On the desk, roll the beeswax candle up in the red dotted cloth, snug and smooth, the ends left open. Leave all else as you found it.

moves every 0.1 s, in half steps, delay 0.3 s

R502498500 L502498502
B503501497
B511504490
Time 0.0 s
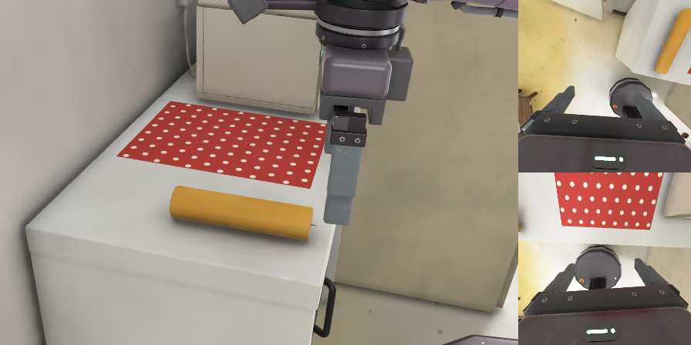C529 R549592481500600500510500600110e638533500 L521567364500600500510500600110e605527374

B523507481
R496502501 B533509473
B540511467
L496502501 B543512464
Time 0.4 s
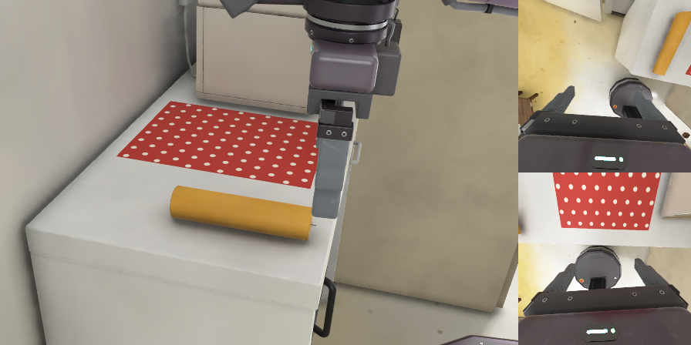C529 R548591483500600500512500599110e637533500 L517566366500600500512500599110e602527374

B544512463
B541512465
B535510470
B526507477
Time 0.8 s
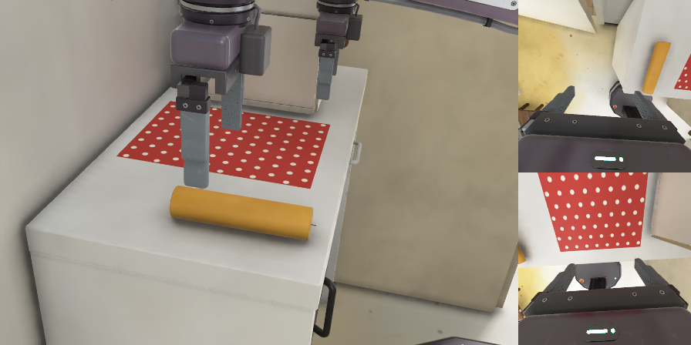C529 R530592492500600500523500597110e621533498 L486567379501600500523500597110e572527378

B517505486
hold
hold
hold
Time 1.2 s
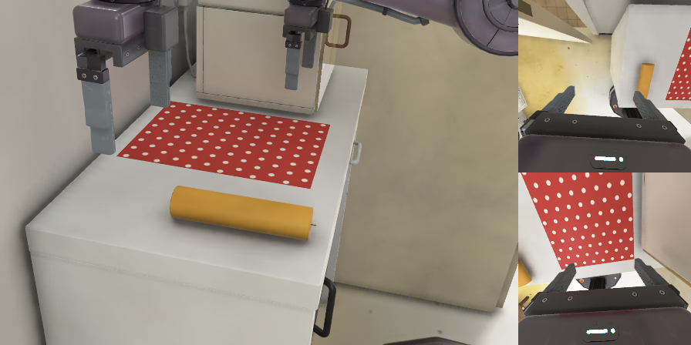C529 R522592498500600500530500595110e615533498 L471567389501600500530500595110e557527381

hold
hold
hold
hold
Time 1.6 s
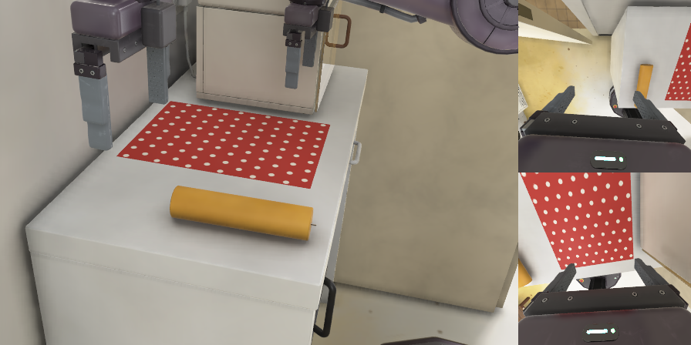C529 R523592498500600500530500595110e614533498 L471566389500600500530500595110e555527381

hold
hold
hold
R502500502
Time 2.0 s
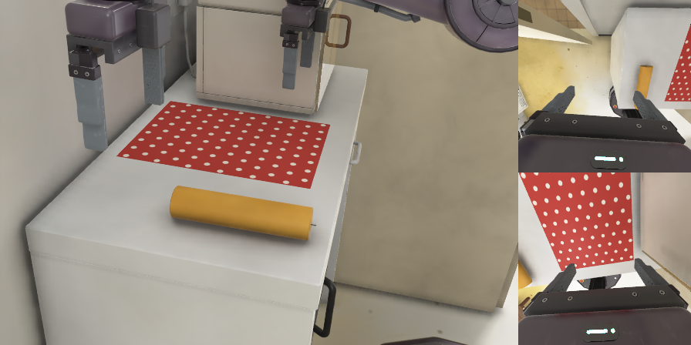C529 R522592498500600500530500595110e613533498 L470567389500600500531500595110e555527381

R500510502e494510500 L500508502e494508504
R500524500e496526500 L500524502e496524504
R502538500e496538500 L502540502e498538504
R502548500e496542498 L504548502e498542506
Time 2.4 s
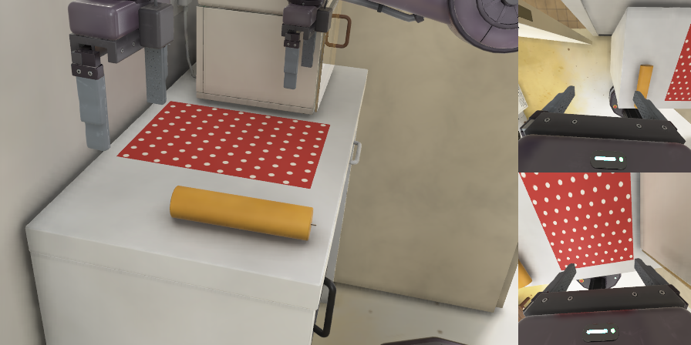C529 R522592498500600500530500595110e613533498 L470567389500600500530500595110e555527381

R504550500e496542498 L504548500e498542506
R502544502e496540498 L504542500e498540504
R502538500e496540500 L502536500e496538502
R502536500e496540500 L502536502e496538502
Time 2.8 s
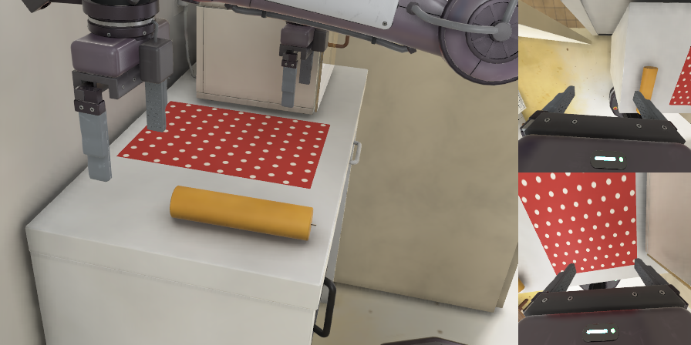C529 R522603498500600500530500595110e613543498 L470578389500600500530500595110e555537382

R502538502e496540500 L502536502e496540502
R502534502e496540500 L502532500e496538500
R502520500e496536500 L502520500e494532496
hold
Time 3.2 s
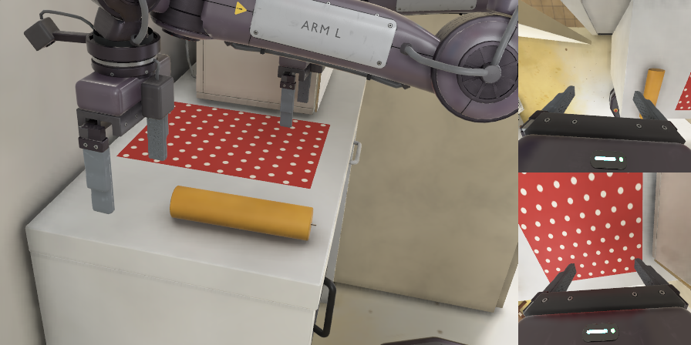C529 R522611498500600500530500595110e613549498 L470586389500600500530500595110e555544382

hold
R504500502
hold
hold
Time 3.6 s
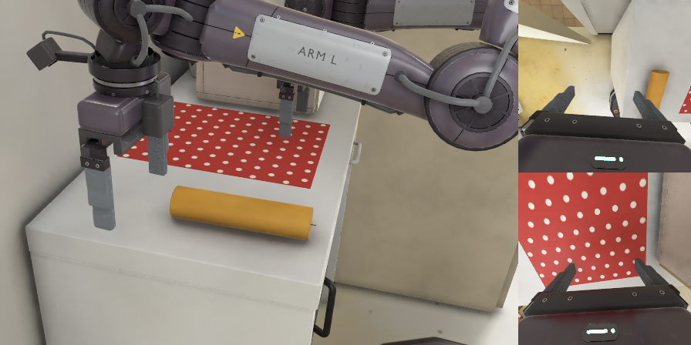C529 R522614498500600500530500595110e613556498 L470589389500600500531500595110e555550381

L504500500
L510508494498498500500
L524524482494496498500
L540544468490494496500
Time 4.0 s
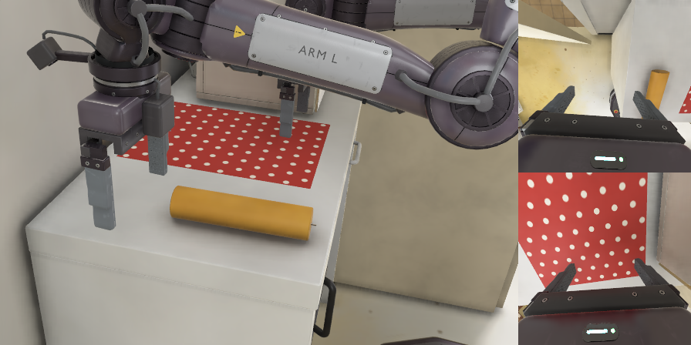C529 R522615498500600500530500595110e613556498 L470590389500600500531500595110e555550381

L556558462486492494500
L570566462484490496500e564514484
L578570474482490500500e580516488
L570556526488494506500e578512498
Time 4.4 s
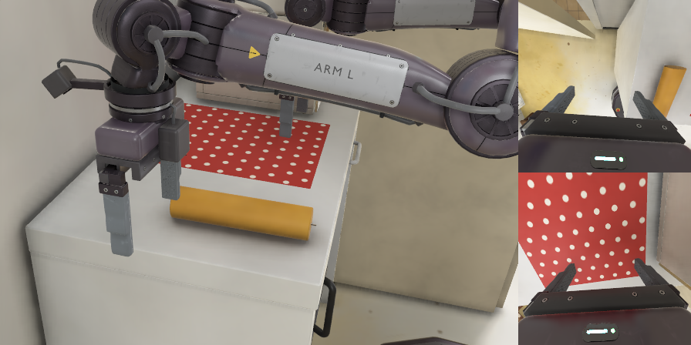C529 R522615498500600500530500595110e613556498 L478599383504600493526506596110e562552378

L550530594498500514500e566508514
L535508636508504518500e554506524
L531494646516502518500e546504526
L531486636520500518500
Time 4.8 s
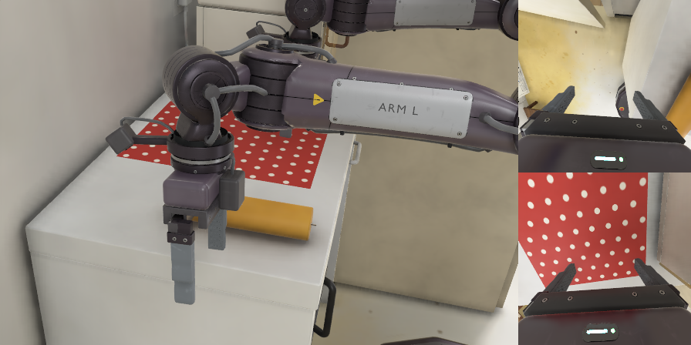C529 R523615498500600500530500595110e613556498 L492611389500599485522514597110e579555378

L532482614520500514500
L528484588518500510500
L518488556512500506500
L510494524
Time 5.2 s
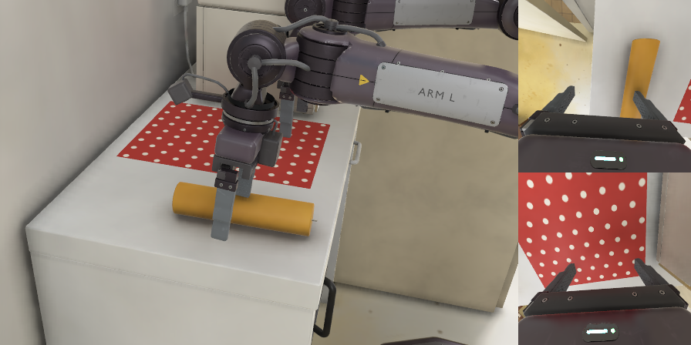C529 R522615498500600500530500595110e613556498 L499609418487599498521505598110e588555382

hold
hold
hold
hold
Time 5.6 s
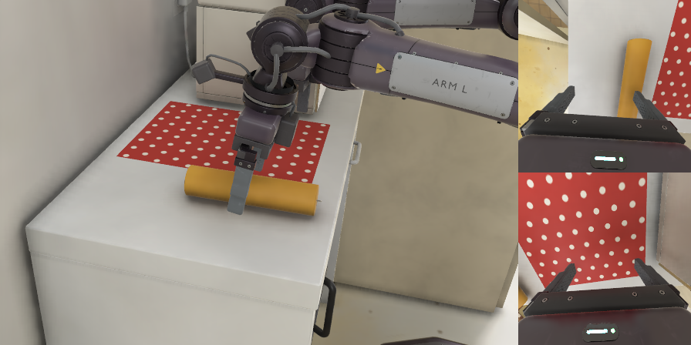C529 R522615499500600500530500595110e613556498 L501607425484599503521500598110e590555384

hold
L502498500
hold
L502498500
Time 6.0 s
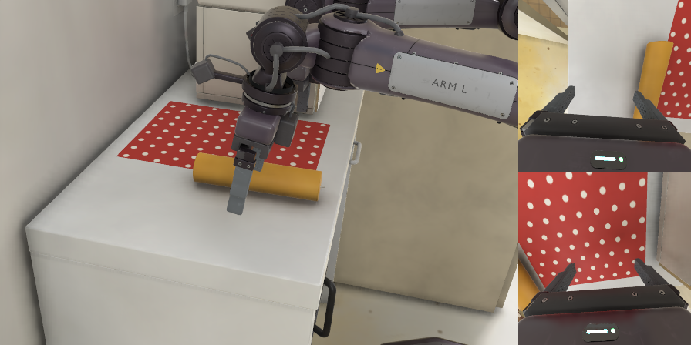C529 R522615498500600500530500595110e613556498 L501607425484599503521500598110e590555384

hold
hold
hold
hold
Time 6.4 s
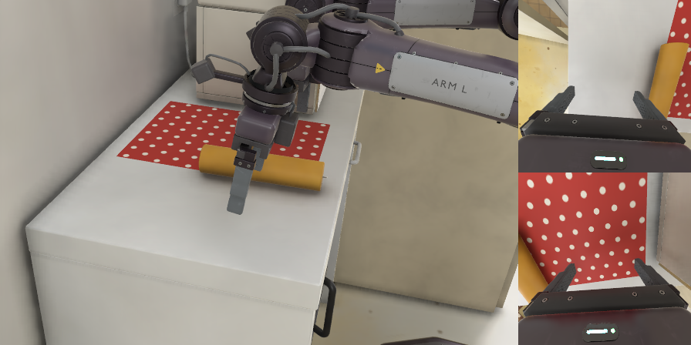C529 R522615498500600500530500595110e613556498 L501607425484599503521500598110e590555384

hold
hold
hold
hold
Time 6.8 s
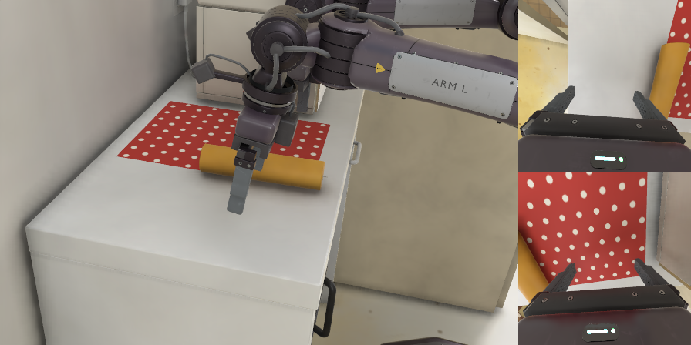C529 R522615498500600500530500595110e613556498 L501607425484599503521500598110e590555384

hold
L508492528502500504480
L514486558502500508500
L518486576502498510500
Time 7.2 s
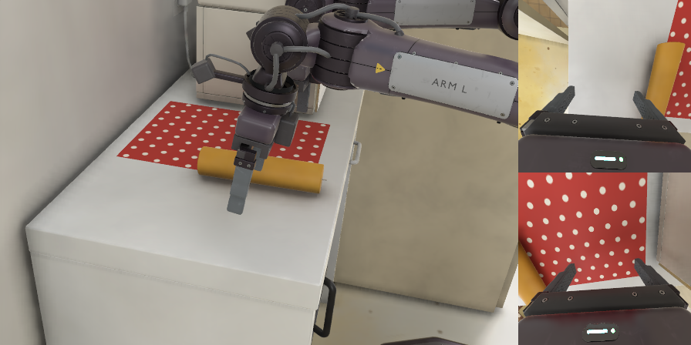C529 R522615498500600500530500595110e613556498 L501607425484599503521500598110e590555384

L522490588502500508500
L522496594502500502500
L520504592500500496500
L518510582498500490500
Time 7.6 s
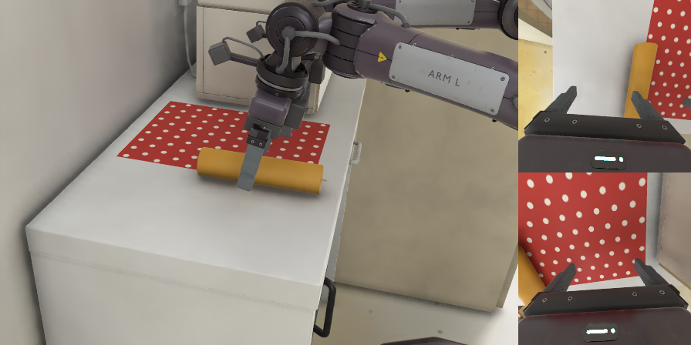C529 R522615498500600500530500595110e613556498 L505605441478598504521500598090e583555380

L518512568498500490500
L512506538500500494500
L506500510
hold
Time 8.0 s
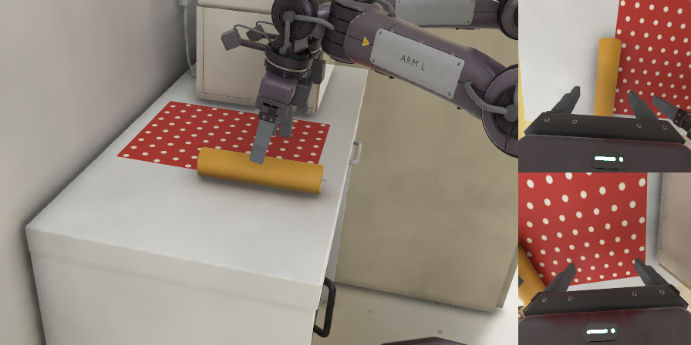C529 R522615499500600500530500595110e613556498 L508607459483599503520501598090e574555389

hold
hold
hold
L500496492502502508500
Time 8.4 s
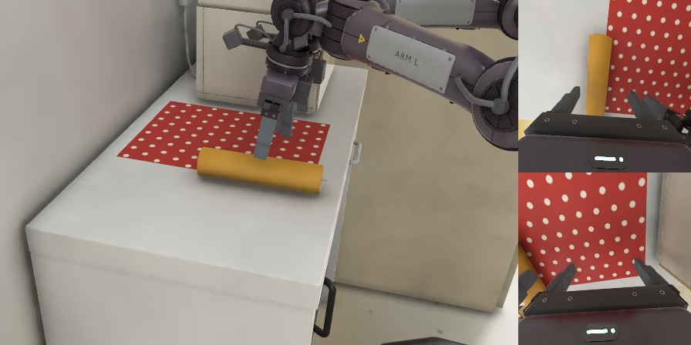C529 R523615498500600500530500595110e613556498 L509607461484599503520500598090e574555390

L498494482504502514500
L500498478502500502500
L500502480498500490500
L500504490496500490500
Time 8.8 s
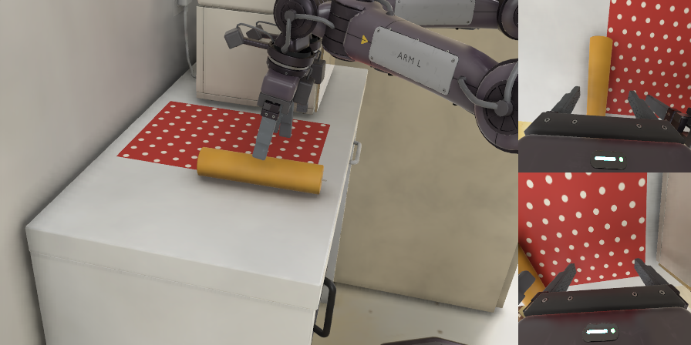C529 R522615499500600500530500595110e613556498 L508606459479598505521500598090e575555387

L500502496
hold
hold
L502522500500500500476
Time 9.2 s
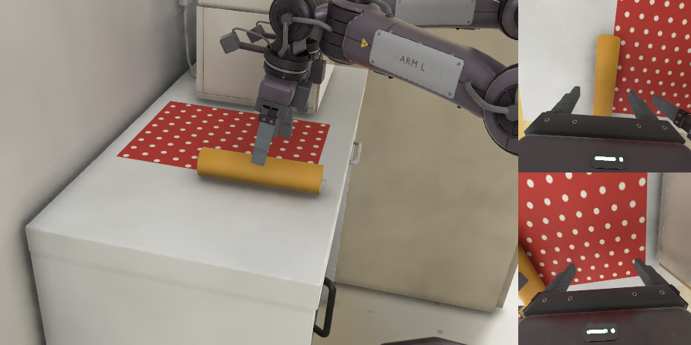C529 R522615499500600500530500595110e613556498 L508607456485599503521500598090e576556388

L502546500
L502552500
L502542500502500502460
L502528500502500502469
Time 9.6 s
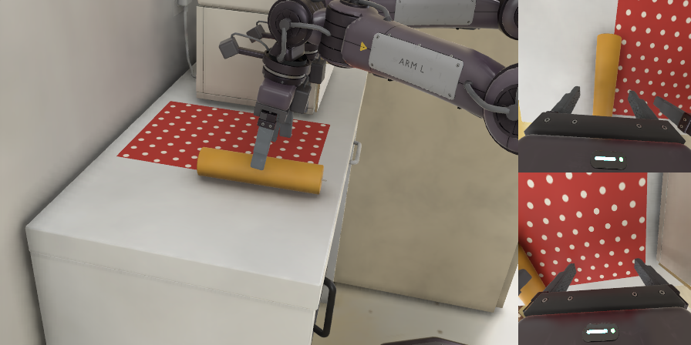C529 R522615498500600500530500595110e613556498 L508612456485599503521500598087e577556390

L502514498
L502506500
hold
L502506500500500500494
